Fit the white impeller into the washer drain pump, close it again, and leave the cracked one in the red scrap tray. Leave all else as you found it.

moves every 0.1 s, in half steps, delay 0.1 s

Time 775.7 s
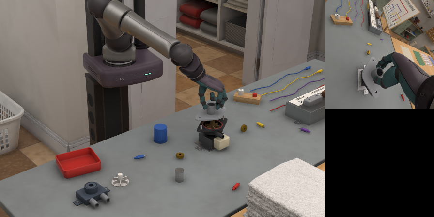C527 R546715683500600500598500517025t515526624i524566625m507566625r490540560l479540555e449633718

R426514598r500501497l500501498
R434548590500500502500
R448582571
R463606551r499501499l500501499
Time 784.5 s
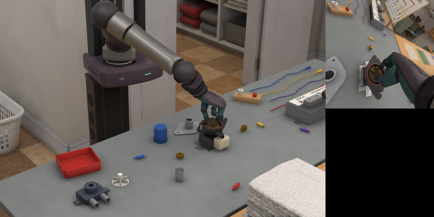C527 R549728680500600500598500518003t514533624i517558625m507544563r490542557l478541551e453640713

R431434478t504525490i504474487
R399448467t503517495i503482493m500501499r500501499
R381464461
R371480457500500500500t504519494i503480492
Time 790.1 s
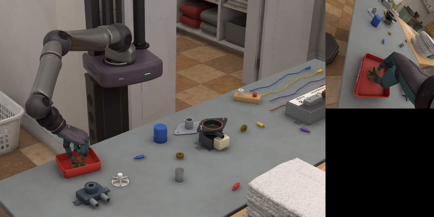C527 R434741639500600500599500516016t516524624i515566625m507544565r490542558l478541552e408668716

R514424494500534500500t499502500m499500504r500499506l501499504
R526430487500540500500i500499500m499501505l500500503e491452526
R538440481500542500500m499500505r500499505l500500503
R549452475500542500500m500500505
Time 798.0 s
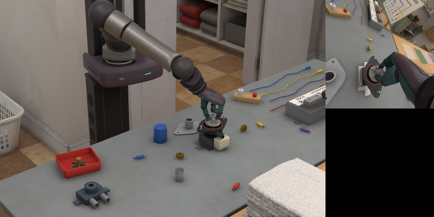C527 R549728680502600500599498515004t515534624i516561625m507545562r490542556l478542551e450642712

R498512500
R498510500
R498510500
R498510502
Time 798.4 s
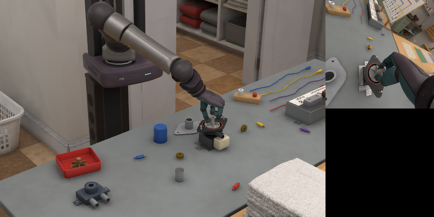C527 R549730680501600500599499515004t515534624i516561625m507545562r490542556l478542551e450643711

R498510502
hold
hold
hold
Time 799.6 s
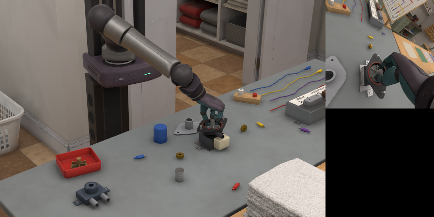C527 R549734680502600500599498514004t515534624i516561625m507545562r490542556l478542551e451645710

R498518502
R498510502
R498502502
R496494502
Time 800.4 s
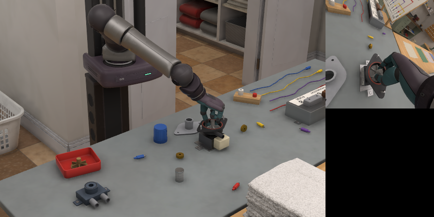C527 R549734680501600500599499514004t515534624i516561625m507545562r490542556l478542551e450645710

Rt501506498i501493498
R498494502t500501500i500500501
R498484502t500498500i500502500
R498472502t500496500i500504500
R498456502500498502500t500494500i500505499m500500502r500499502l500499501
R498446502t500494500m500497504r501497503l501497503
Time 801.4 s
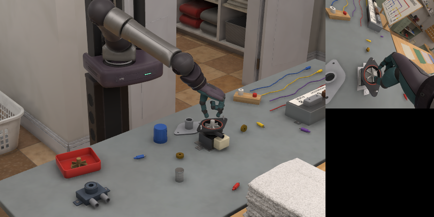C527 R548722680500600500599500515014t515526624i515568626m507543571r490540562l478540555e450639714

Rm500500502r500500502l501499504
Rr500500502
R498500502r500500502l500500501
Rm499501501r500500502
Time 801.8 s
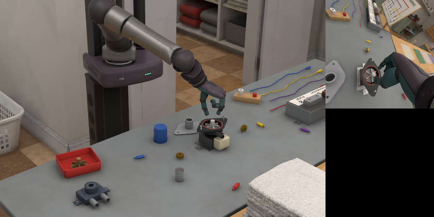C527 R549721680500600500599500515014t515526624i515568626m506543573r490540565l479539559e451639714

hold
Rm500501501
R498500502
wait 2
Rt500499500i500502500m500500501
Rt500491502i501511502m499501512
Rt500477502i503523502m498509532
Rt500468499i506531499m497536546
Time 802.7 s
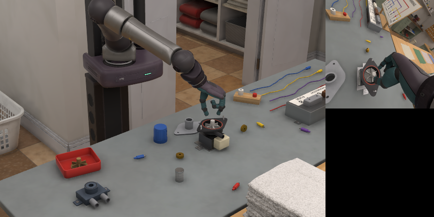C527 R549722680500600500599500515023t515521625i515575627m506543582r490540566l479539559e451639714

Rt500471497i505526497m500554537
Ri506516497m502546519
Rm503530503
Rm501514499
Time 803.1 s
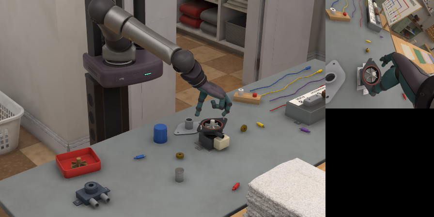C527 R549722680500600500599500515093t515490624i521604625m505592626r490540566l479539559e451639714

hold
Rm500503500
R496496504t500511501i500484501m500487500
R492490508m500487500
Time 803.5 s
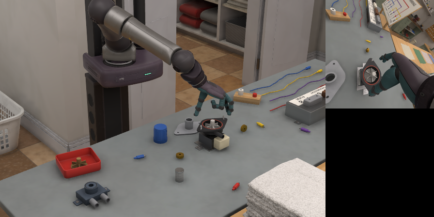C527 R549722680500600500599500515096t515488623i524605624m506606625r490540566l479539559e450639714

R488486514t500514501i500486501m500488500
R485484522t500512500i500488500m500488500
R479486531t500512500i500488500m500488500
R471486541t500512500i500489500m500488500
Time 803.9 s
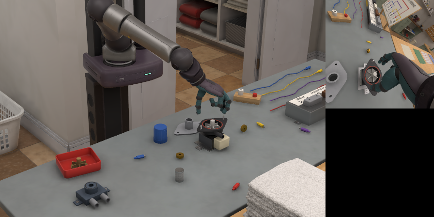C527 R547720682500600500599500515065t515506625i524584626m506588625r490540566l479539559e448636716

R465490547t500510500i500495500m500495500
R461492553500498500500t500503500i500497500m500495500
R457498557t500503500m500496500
R457500559t500501500i500498500m500498500
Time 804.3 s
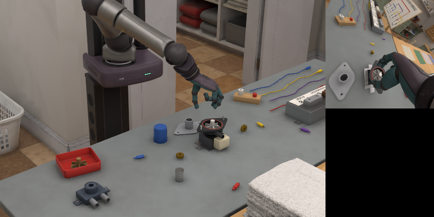C527 R542718689500600500599500515048t515516625i524577626m506579625r490540566l479539559e444632720

R457510557t500507499i500496499m500497499r500500499l500500499
R461522555t500502500i500499500m500498500r500501500l501500500
R465534549i500501500m500499500r500500501
R469542545500498500500t500498500m500501500r500500501l500500501
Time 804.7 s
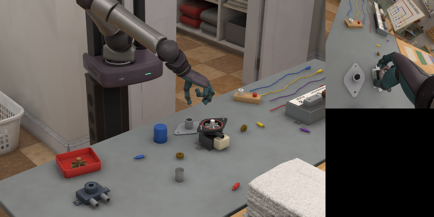C527 R535720698500600500599500516040t515520624i524574625m506575625r490540565l479539559e438628726

R475546537m500501500
R481552529i500501500
R486552518
R490548512
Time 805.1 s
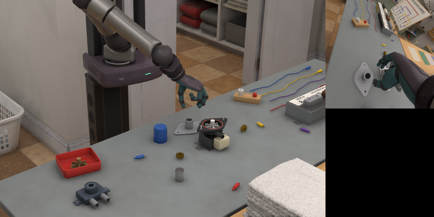C527 R531728705500600500599500517043t515518624i524576625m506576625r490540566l478539560e435629726

R494538508
R496532506
R498522504
hold
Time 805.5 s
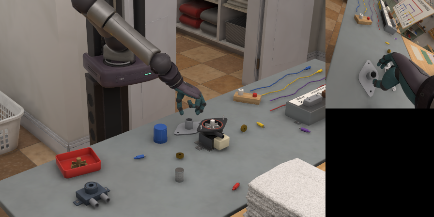C527 R529736706500600500599500517043t515518624i524576625m506576625r490540566l478539560e435633722

R498504502
hold
hold
R498516500500496500500
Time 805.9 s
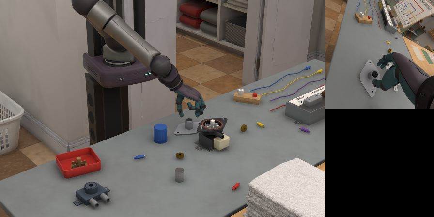C527 R529737706500600500599500517043t515518624i524576625m506576625r490540566l478539560e435633722

R498532500500492500500
R498542500
R498542500t500505500i500495500m500495500
R498528500
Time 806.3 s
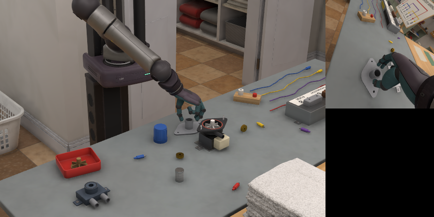C527 R529743706500600500598500520042t515518624i524575625m506575625r490540566l478539560e436638718

R498514502500500498500i500495500
Rt500504500i500495500m500496500
hold
Rt500501500i500499500m500499500
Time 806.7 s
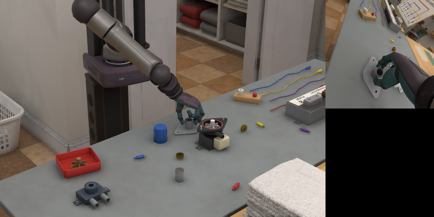C527 R529745706501600500598499520031t515523624i524569625m506570625r490540566l478539560e436639717

Rt501510498i499495499m500495499r500500498l501500498
Rt502521494i499490497m500490496r500500497l501500497
Rt502527491i499486496m500487495
Rt502522493i499488497m500489496r500500497l501500497
Rt501520494m499490497r500500497
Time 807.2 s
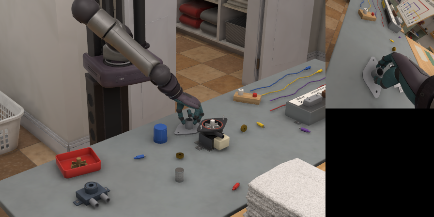C527 R529745706501600500598499520024t515528623i524567625m506567624r490540564l479539557e436639717

R500498502t501512497i499494498m499494498l501500497
Rt501507498i499496499m500496499r500500497
Rt501505499i499498499m500498499l500500498
Rt501503500i499498500m500498500r500501498l500501498
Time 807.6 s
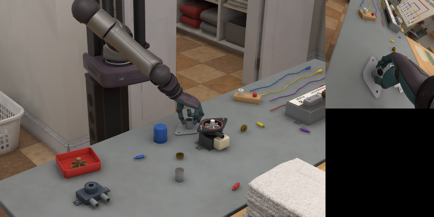C527 R529745706501600500598499520025t515527624i524566625m506567625r490540561l480539554e436639717

Rt501503500i500499500m500499500l500501499
Rm500498500r499502500l500501500
hold
R500490502t500503499m500499499l500500501
R500474502t500502500r500500501l500500501
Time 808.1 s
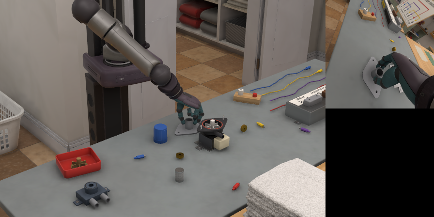C527 R529745706501600500598499520027t515525624i524567625m506568625r490541559l479540553e436639717

R500446500i500499500m500499500r500500502l500500502
R500416498t500503500
R504392492t500504499
R510380486t500505499i499497499m500497499
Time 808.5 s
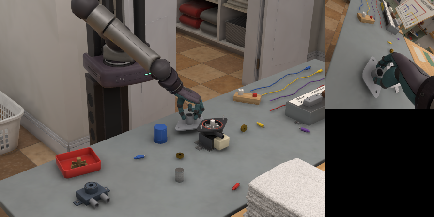C527 R529735706501600500598499520027t515525625i524567625m506568625r490541561l478540555e434633723

R521382471t500504499
R535392455t500503499
R550416435500502500500t500502500i500498500m500498500r500499501l501499501
R564446416i500499500
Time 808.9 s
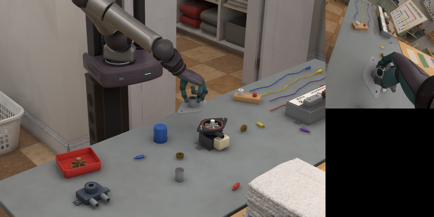C527 R534716700501600500598499520027t515525624i523567625m506567625r490541561l478540555e436628727

R570482408r500499501
R570510408r500500501l500500501
R556530427500502500500
R537538453r500500501
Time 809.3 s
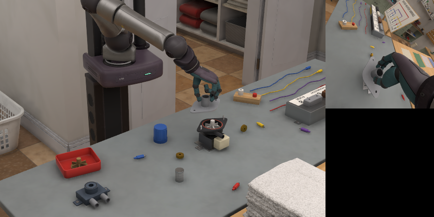C527 R545713685500600501598499519027t515525625i524567625m506567626r490541563l479539557e448635717

R517534478
R504520492r500500501l501500501
hold
hold
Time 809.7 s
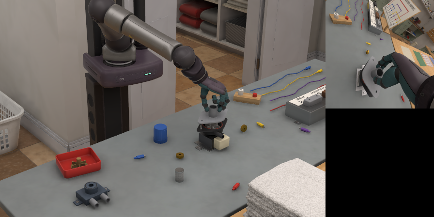C527 R549718680500600501598500519027t515525625i524567625m506567626r490541563l479539557e450638714

Rt500502499
hold
R500500502
R500502502498502500500
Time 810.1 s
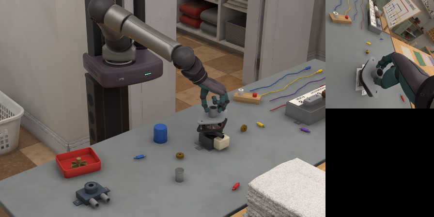C527 R549718680501600500598499518027t515524624i524567625m506567626r490541564l479539558e450638714

R500504504494504500500
R498506504492506502500
R498506504492506500500
R498508504
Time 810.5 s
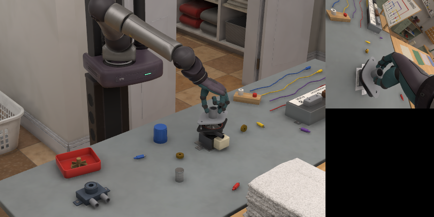C527 R549719680500600497599501516027t515524624i524567625m506567626r490541564l479539558e451636716

R498510502498502500500
R498512500
R498512502
R498510502
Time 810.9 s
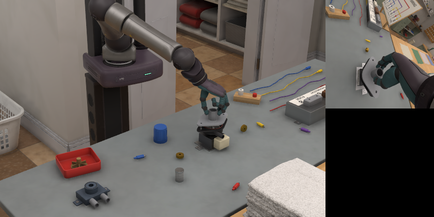C527 R549721680500600496599501515027t515524624i524567625m506567626r490541564l479539558e451636716

R498508502
R498506502
hold
hold
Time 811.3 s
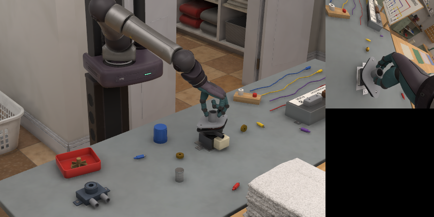C527 R549723680500600496599501515027t515524624i524567625m506567626r490541564l479539558e451637715

hold
R498504502
R498510502
R498514502
R500512500
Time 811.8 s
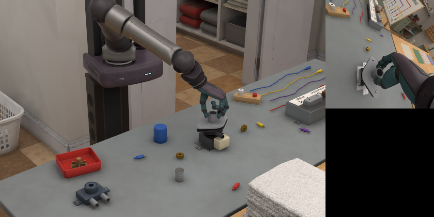C527 R549725680500600496599501515027t515524624i524567625m506567626r490541564l479539558e451638715

hold
Rm500499500
R498500502t500501500i500499500
R498498502t500499500i500501500m500501500
R498486502t500497500i500504500m500504500
R498470502t500495500i500506500m500506500
